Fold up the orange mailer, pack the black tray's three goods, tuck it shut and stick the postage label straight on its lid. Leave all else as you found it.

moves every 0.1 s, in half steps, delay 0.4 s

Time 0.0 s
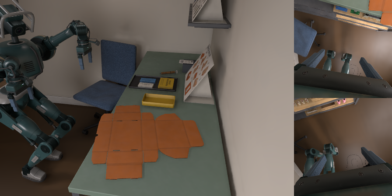C530 R345648489500600500480500402110e273594467 L406631575500600500481500402110e380586645

hold
B502499500
B508495501
B516490502
B524484502
B531479502
B537475503
B543472504
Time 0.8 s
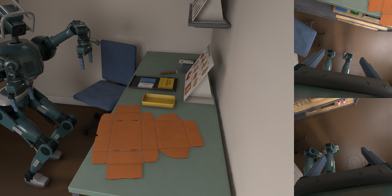C530 R346648488500600499480499402110e274594466 L408630574500600500481500402110e381586644

B548469505
B553466505
B555464505
B557463505
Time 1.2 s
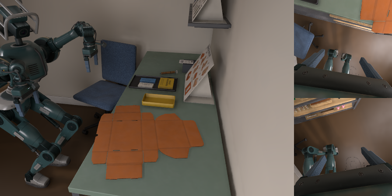C530 R359648477500600499481499402110e286594456 L420630563500600500482500402110e391586634

B557462506
B557463506
B555464505
B552466505
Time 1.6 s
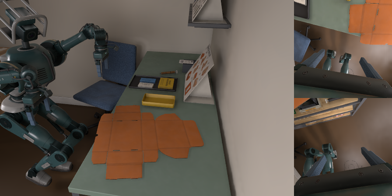C530 R380648459500600500482500402110e306594438 L440631546500600500483500401110e409586618

B548468504
B544471504
B539475504
B532479503
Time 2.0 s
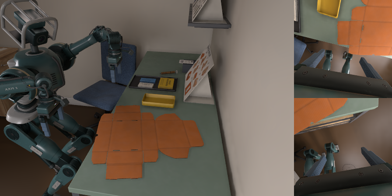C530 R403648441500600500484500401110e330594418 L461631529500600500485500401110e429586599

B524484502
B517489501
B509494501
hold
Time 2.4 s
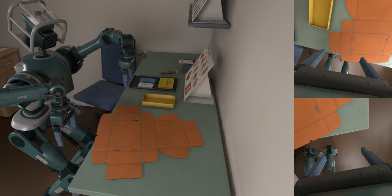C530 R420648427500600500485500401110e348594403 L478631516500600500486500401110e445586585

hold
hold
hold
hold
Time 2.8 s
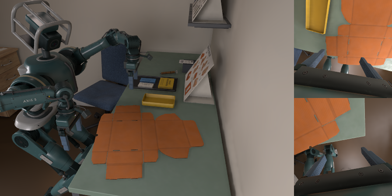C530 R426648422500600500486500401110e356594396 L483631511500600500486500401110e452586579

hold
R504502486507506494460 L496508490500516500470
R506504474514510488460 L494518478500530500500
R509506473516510487460 L491524470500538500500
R512508481515506489460 L492522473500538500500
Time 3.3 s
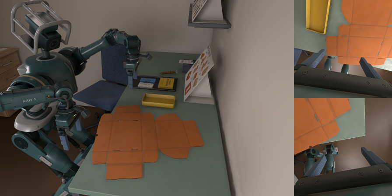C530 R426648423500600500486500401110e356594396 L483631512500600500486500401110e452586580

R518510488515504491460 L493522475500538500500
R520514493512500492460 L492522473500538500500
R524516499511498494460 L492522473500538500500
R526514505510496496460 L492522473500538500500e500508478
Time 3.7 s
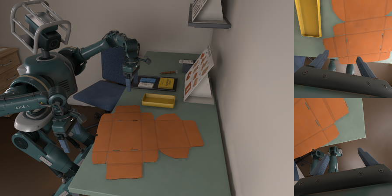C530 R427649418508599509480510403086e351599395 L481634507500600500466500406083e453588577

R529514508508492497460 L492522473500536500500
R530514511505490498467 L492520473500536500500
R531512513503488499500 L492522473500538500500
R530512512500488500500e563622483 L494522474500538500500
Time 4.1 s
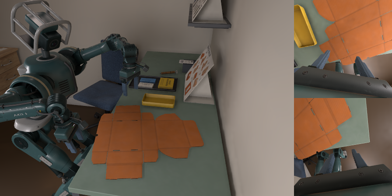C530 R432652417513598518481520404050e351602395 L480639501500600500441500419080e454592572

R528512510496488500500e576644495 L492522473500538500500
R528510510493488501500e579612507 L492522473500538500500
R527508509490488504500e573560511 L491522475500538500500
R524504504486488507500e559528509 L491522475498536499500
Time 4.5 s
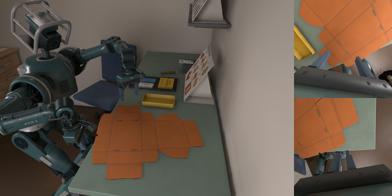C530 R438655419512597522489524403014e358613391 L478643496500600500421500439080e455594568

R519502495484488508500e549510507 L492520473498536499500
R517500490482490508500e541500506 L492522473500538500500
R514496482478492506500e533486503 L492522473500538500500
R509492478478494506500e520476500 L493520475500534500500
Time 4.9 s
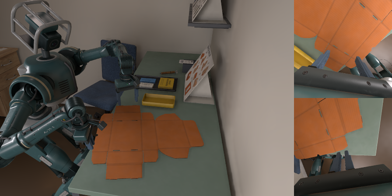C530 R444657421508598518497518402012e374636391 L476648490500600500407500463080e455598563

R504494484485496505500e512478498 L495512485500522500500
L498504495
hold
R500500500
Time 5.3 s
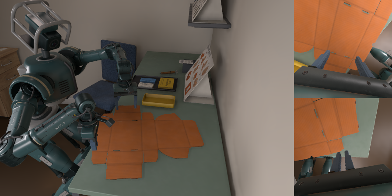C530 R447656418502600504503504400012e383636393 L474653484500600500401500489080e454601558

L500500500
hold
R500506500500500500488 L500506500
R499534497e484490496 L499536502
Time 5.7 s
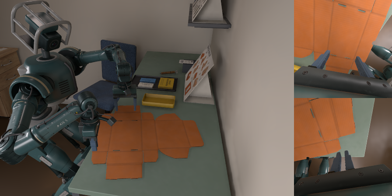C530 R448656417500600500504500400012e385633392 L474654483500600500400500496080e454602556

R498564495e468494493 L500570504
R498582495e467504495 L500590504
R499588497e475508498 L499592502
R501578498e484504498 L499584502
R501564498e486508498 L500568500
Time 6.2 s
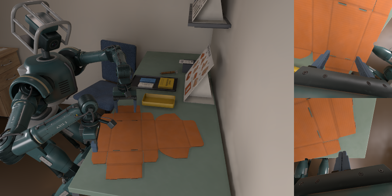C530 R448661417500600500504500400000e383632392 L474659483500600500400500496080e455603556

R500546500e496506500 L500548500
R499534502e496506500 L500534500
R500518500 L500528500
R500516500502500501500 L500526500
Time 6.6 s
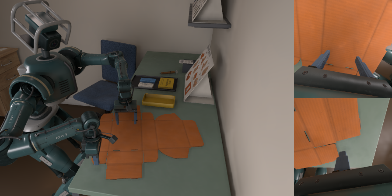C530 R448678416500600500504500400000e378633391 L474677484500600500400500496080e457612557

L501524498
hold
hold
R499510513
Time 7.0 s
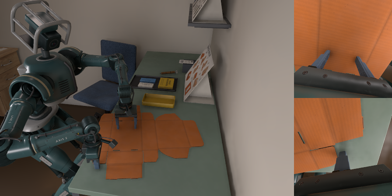C530 R448682416501600499504499400000e377634391 L473683484500600500400500496080e457616557

R499504523
R498494525
R501480513
R501468509
R501462513
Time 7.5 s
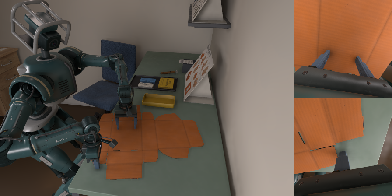C530 R447682417500600499504499400000e377635391 L473683484500600500400500496080e457617557

R500456522
R500454530
R500454541
R500460552
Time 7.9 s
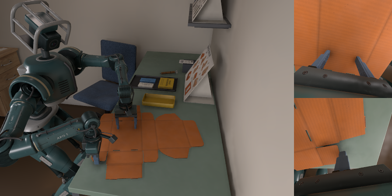C530 R447677419500600499504499400000e379635391 L473683484500600500400500496080e457617557

R499476565e537498509
R498496573e536496508
R498516577e538498512
R498524573e535504510
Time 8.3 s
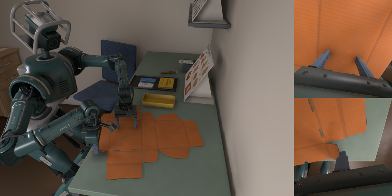C530 R447667425500600499504499400000e383635392 L473683484500600500400500496080e457617557

R499534565
R498544556
R501552539
R501554524
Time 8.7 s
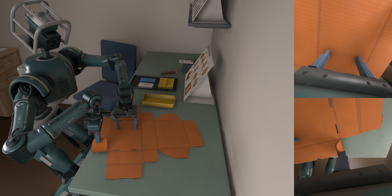C530 R446667441500600500504500400000e391634394 L473683484500600500400500496080e457617557

R500542511
R501526503
R503512499
hold
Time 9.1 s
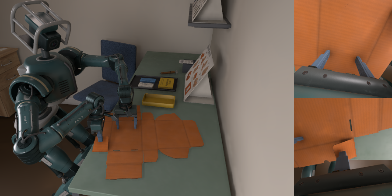C530 R446676451500600500504500400000e397638397 L473683484500600500400500496080e457617557

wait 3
R502506496
R502488494
R503462493
R510436491e513470499
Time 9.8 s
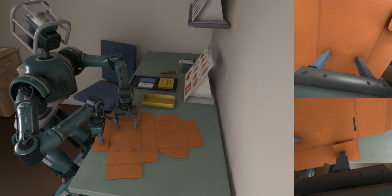C530 R446680452500600500504500400000e397640397 L473683484500600500400500496080e457617557

R520424489e520450500
R541424474500500494500e512446496
R565434458501500487500e509458499
R586462445501500483500e506480500
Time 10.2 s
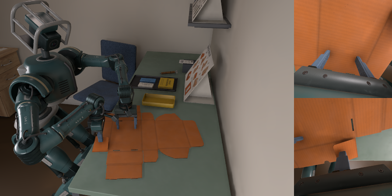C530 R446674451500600500504500400000e397639397 L473683484500600500400500496080e457617557

R597490439501500483500e509494504
R601504434501500483500
R604506433501500481500
R604514437500500480500
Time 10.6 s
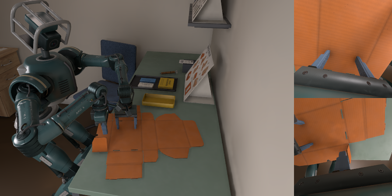C530 R456659445506600501504500400000e400629397 L473683484500600500400500496080e457617557

R605522440500500480500
R606534449501500483500
R603544456500502485500
R590558466500502489500
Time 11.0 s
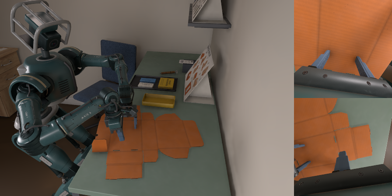C530 R476659431519598502504501400000e402629398 L473683484500600500400500496080e457617557

R572566474
R546568484499500497500
R522564494
R509554499
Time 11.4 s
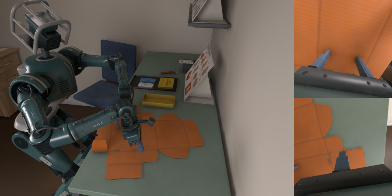C530 R497665421529596502504501400000e410632403 L473683484500600500400500496080e457617557

R504542500
R503524499
R501512498
hold
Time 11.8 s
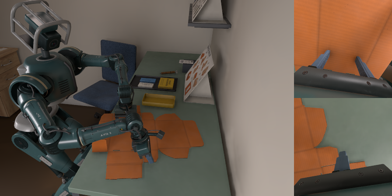C530 R505678418531595501504500400000e415636407 L473683484500600500400500496080e457617557

hold
R497506512
R495502522
R497492523
R501480509
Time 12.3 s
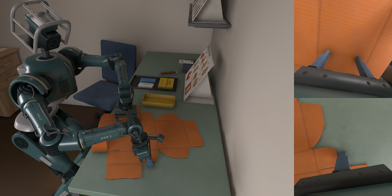C530 R505681418531595501504500400000e415638408 L473683484500600500400500496080e457617557

R500470511
R500464515
R500458522
R500456530
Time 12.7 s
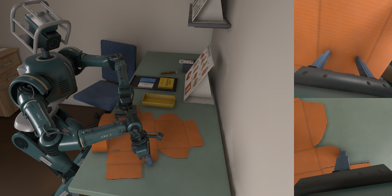C530 R505681421531595500503499400000e414638407 L473683484500600500400500496080e457617557

R500456541
R498462551
R497476564
R498496573e518494514
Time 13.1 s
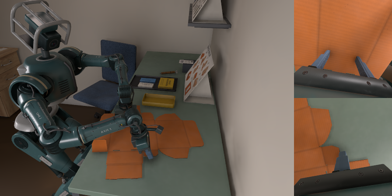C530 R505673423531595500503499400000e416636408 L473683484500600500400500496080e457617557

R496518576e517502516
R498534573
R499538565
R499546558
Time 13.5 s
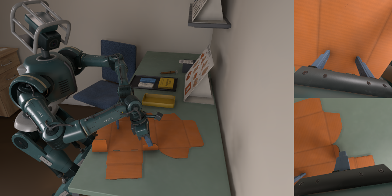C530 R504664433532595501504500400000e419633410 L473683484500600500400500496080e457617557

R500554541
R501556524
R501544509
R501528503
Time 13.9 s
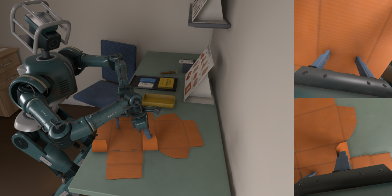C530 R503669448531595501504500400000e422635413 L473683484500600500400500496080e457617557

hold
hold
hold
hold
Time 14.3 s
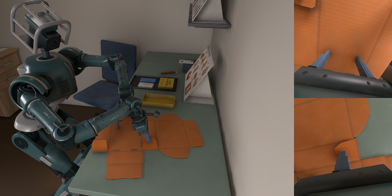C530 R503679454531595501504500400000e423640416 L473683484500600500400500496080e457617557

hold
R501506498 L501518498
R502488496 L501482498
R500462494501498503540 L503444503501494498460e498464510
R495434491499496502540 L511426524494468493460e505446535
R485422494497488501540 L522442546489442489460
R472434499493460506540 L533466561488428488460
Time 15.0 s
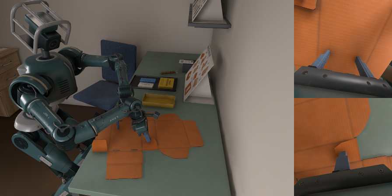C530 R503679454531595501504500400000e423640416 L473683484500600500400500496080e457617557

R458452502489432511540 L538476566488424488460
R445474507486418512540 L539484566489422489460
R436492512484414513540 L541494567489422489462e498478562
R433504515486414514535 L546502567488422486500e497480555
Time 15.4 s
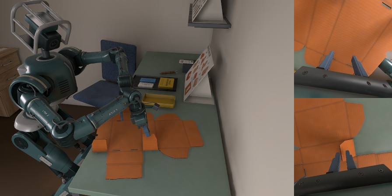C530 R501666453530595502511499401023e423635415 L477670490506600496405504468052e458608564

R433510515486416514500 L547506565488422486500e496488550
R434518512486416514500 L545512564488422486500e496492542
R440530509486416514500 L545516564488426488500
R458548506486418512500 L545524564491438490500
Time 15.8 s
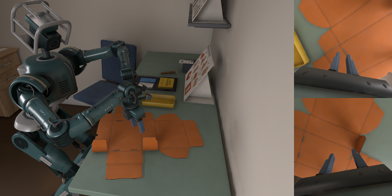C530 R489661455518598507566493425059e421631412 L485668505517598494438506422016e459604579

R478562502489428511500 L543534559494454493500
R491568501492456508500e497518501 L531548541497474497500
R496564500497484503500e496518500 L519554523
R498550499e493514497 L507550509
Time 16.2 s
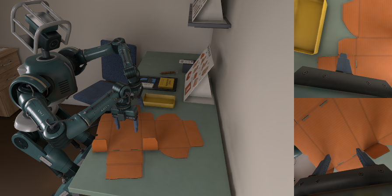C530 R476665458505600504597496477080e419632409 L495670518529596498488502401000e458602589

R500536500e493514497 L501536503
R502528501 L500520500
R500526500
R500528500 L500508500500500500500
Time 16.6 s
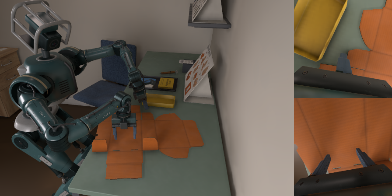C530 R474679458500600500600500504080e418636410 L501680526531595502505500400000e459606593

hold
hold
L499506487
L499504476
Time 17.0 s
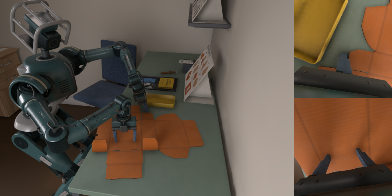C530 R474682458500600500600500504080e418637410 L501683526531595501504500400000e459609593

L499492476
L502480486
L502466490
L502460486
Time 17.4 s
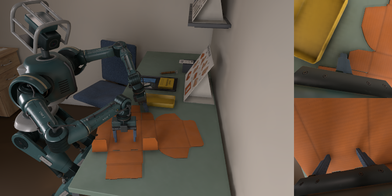C530 R474682458500600500600500504080e418637410 L501683525532595502505500400000e459609593

L503456477e496476490
L502454468e497474477
L503452456e497476466
L503458447
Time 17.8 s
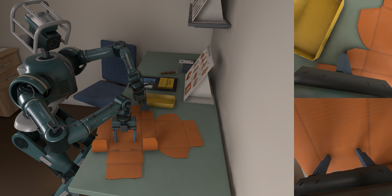C530 R474682458500600500600500504080e418637410 L501678523531595502505501400000e459607590

L504474434
L505494426
L505516422
L506528424
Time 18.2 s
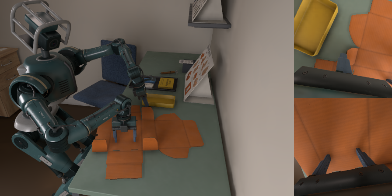C530 R474682458500600500600500504080e418637410 L501668517531595502505500400000e458602586

L505536431e494526430
L505544441e493528439
L505554457e493530454
L505556474
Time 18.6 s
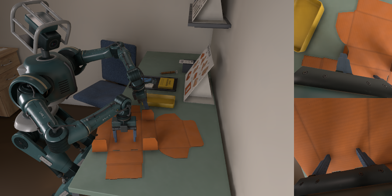C530 R474682458500600500600500504080e418637410 L501667502531595502505500400000e458604573

L503544488
L503526497
L503512499
hold
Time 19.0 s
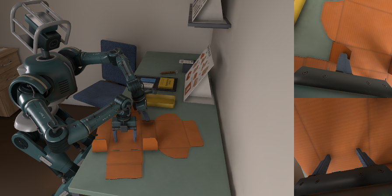C530 R474682458500600500600500504080e418637410 L502677491531595502504500400000e457610559

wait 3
L502508501
L503488503
L502462505
L495434507
L483424510501500503500
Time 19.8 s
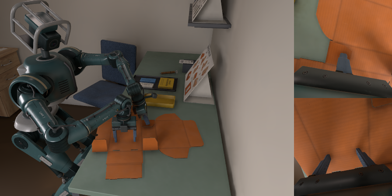C530 R474682458500600500600500504080e418637410 L502680490532595501504500400000e457613558

L459428524501500509500e497446538
L438438539500500515500
L419466553499500517500
L407492561499500519500
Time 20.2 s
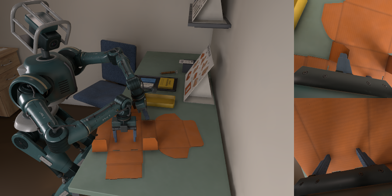C530 R474682458500600500600500504080e418637410 L501670491532595501504500400000e457609560

L404506564500500520500e501486581
L404508564500500520500e497490575
L403514561500500520500e495496569
L402522559500500520500
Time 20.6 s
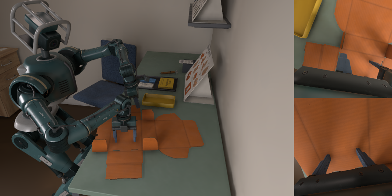C530 R474682458500600500600500504080e418637410 L486660501522597501504500400000e457599571

L401534550501500518500
L404546542499500517500
L417560532
L436568523
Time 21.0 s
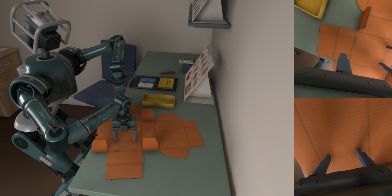C530 R474682458500600500600500504080e418637410 L466661514510600500504500400000e457597587

L462568512501500503500e508524497
L485562505e508524492
L497550501e507522494
L502538501
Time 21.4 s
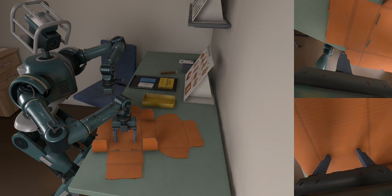C530 R474682458500600500600500504080e418637410 L447671522502600499504499400000e457601596

L503520499
hold
hold
L503502499
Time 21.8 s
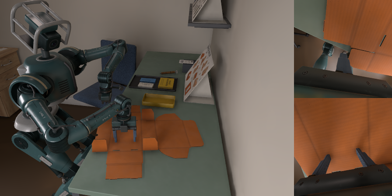C530 R474682458500600500600500504080e418637410 L443683524501600500504500400000e458606595

L503502497
L500500485
L498496473
L498486480
L500476489
L501466487
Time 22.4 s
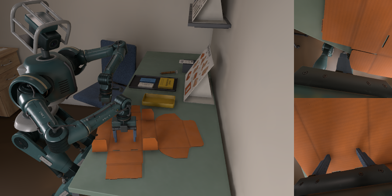C530 R474682458500600500600500504080e418637410 L443684524501600500504500400000e459608594

L502462486
L502458479499500502500
L502454470
L503454458
